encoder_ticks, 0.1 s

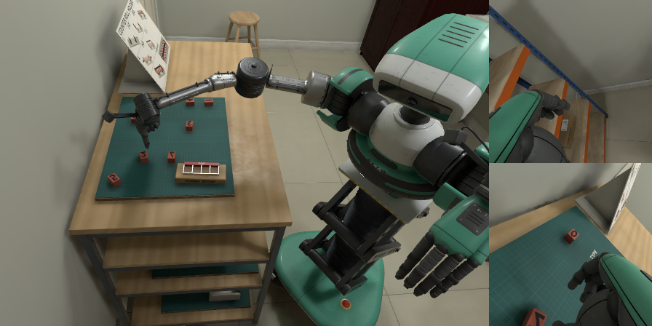R joints 111 46 -109 47 68 -98 106, 588 -554 80, -1 0 -100, -32 -95 1, 29, tips 15 16 125, 15 77 126, 6 44 75, -10 40 66, -22 39 59. L joints 143 69 -86 117 96 -97 48, 426 249 331, 0 0 -100, -100 0 0, 96, tips 15 12 123, 21 -106 124, 4 -106 125, -13 -107 122, -28 -104 102. Torso joints 202. Base. Camera 869 266 816, -47 -53 -71, -80 60 8
3308,2575,805,2579,2817,936,3250,29,15,16,125,15,77,126,6,44,75,-10,40,66,-22,39,59,3674,2837,1066,3374,3139,941,2590,96,15,12,123,21,-106,124,4,-106,125,-13,-107,122,-28,-104,102,202,0,0,2048

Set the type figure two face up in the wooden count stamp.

3300,2551,811,2555,2816,940,3250,30,15,16,125,15,77,126,7,44,74,-10,40,66,-21,40,59,3675,2836,1067,3374,3140,940,2592,96,15,12,123,21,-106,124,4,-106,125,-13,-107,122,-28,-104,102,202,0,0,2048
